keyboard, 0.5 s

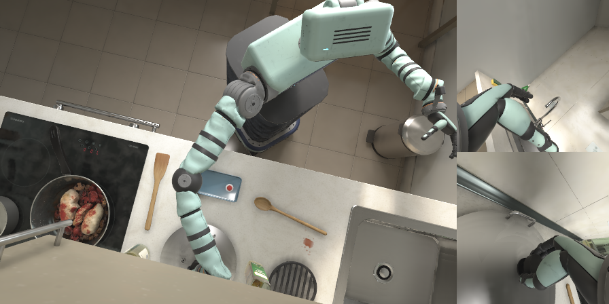R -113 1001 -316, 1 99 16, -85 9 -52, 23, tips 12 20 104, 18 56 105, 3 55 105. L 649 830 98, -54 -17 -82, -84 7 54, 81, tips 13 10 103, 18 -89 104, 3 -89 105. Base. Camera 1046, 0 100 10, 100 0 0

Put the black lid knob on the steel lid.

R> d1 r1 s1 z2 thumb -2 -15 3 index 1 9 2 middle 0 6 2
